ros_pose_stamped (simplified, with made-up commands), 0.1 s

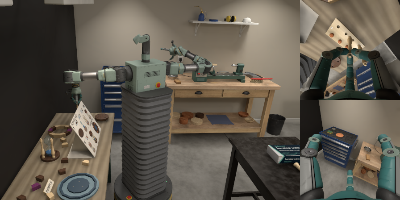R 386 -515 586, 96 -19 -19, -24 -92 -30, 142, tips 0 -82 147, 71 41 147, -71 41 147. L 489 410 178, 0 1 -100, 72 69 0, 9, tips 0 12 145, 11 -6 145, -11 -6 145. Base. Camera -1510 1017 1014, 76 -53 -37, -56 -83 4
right_pose: {position: {x: 0.3862, y: -0.5149, z: 0.5859}, orientation: {x: -0.746, y: 0.192, z: -0.637, w: 0.034}}
right_gripper: {position: 0.1421}
right_thumb: {thumb_x: 0.0000, thumb_y: -0.0818, thumb_z: 0.1467}
right_index: {index_x: 0.0707, index_y: 0.0408, index_z: 0.1467}
right_middle: {middle_x: -0.0707, middle_y: 0.0408, middle_z: 0.1467}
left_pose: {position: {x: 0.4893, y: 0.4103, z: 0.1778}, orientation: {x: -0.391, y: -0.920, z: -0.002, w: 0.002}}
left_gripper: {position: 0.0090}
left_thumb: {thumb_x: 0.0000, thumb_y: 0.0121, thumb_z: 0.1448}
left_index: {index_x: 0.0106, index_y: -0.0063, index_z: 0.1448}
left_middle: {middle_x: -0.0113, middle_y: -0.0064, middle_z: 0.1446}
base: {forward: 0.0000, left: 0.0000, turn_left: 0.000}

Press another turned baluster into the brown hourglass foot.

right_pose: {position: {x: 0.3848, y: -0.5141, z: 0.5866}, orientation: {x: -0.745, y: 0.192, z: -0.637, w: 0.034}}
left_pose: {position: {x: 0.4393, y: 0.4491, z: 0.1868}, orientation: {x: -0.415, y: -0.910, z: 0.002, w: 0.003}}
left_gripper: {position: 0.0136}
left_thumb: {thumb_x: 0.0000, thumb_y: -0.0095, thumb_z: 0.1313}
left_index: {index_x: -0.0163, index_y: 0.0088, index_z: 0.1238}
left_middle: {middle_x: 0.0147, middle_y: 0.0086, middle_z: 0.1246}
base: {forward: -0.0001, left: 0.0000, turn_left: 0.000}
